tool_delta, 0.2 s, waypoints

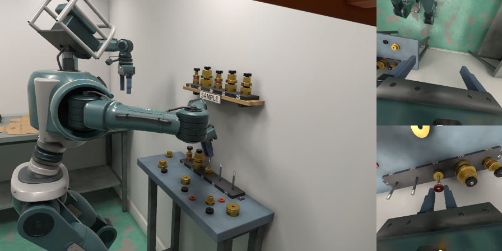R 105 383 1038, 29 94 18, -52 0 85, 23. L -302 181 1327, 0 100 0, -47 0 88, 110. Base. Camera 494, 1 25 97, 100 -6 0

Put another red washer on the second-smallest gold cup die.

R491501507500499500477 L500500500 B500500500
